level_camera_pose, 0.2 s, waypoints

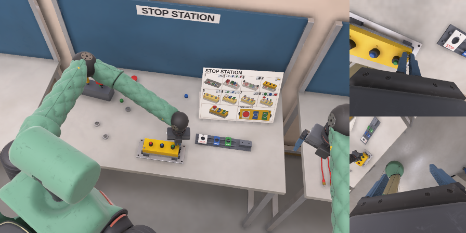R 442 875 424, 0 100 0, 80 0 -59, 110. L 40 1447 778, 0 100 0, 100 0 2, 8. Base. Camera 1525, 1 84 54, 100 -2 0
R611719356500600500580500441110 L510862444500600500600500502008 B500500500

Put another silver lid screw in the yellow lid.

R610719356500600500580500441110 L510862445500600500600500502023
